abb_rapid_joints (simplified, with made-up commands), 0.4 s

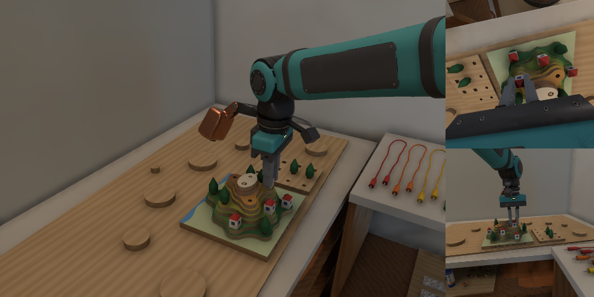R joints 5 4 106 0 70 -30, 679 -50 59, 0 0 -100, -44 90 0, 18. Camera 184 407 503, 73 -49 -49, -56 -83 -1
MoveAbsJ [4.6,3.9,106.1,-0.1,69.7,-30.5], v10, fine, tool0;
g_MoveTo 17.9;

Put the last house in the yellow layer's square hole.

MoveAbsJ [4.6,3.9,106.2,0.0,69.6,-30.6], v10, fine, tool0;
g_MoveTo 29.9;
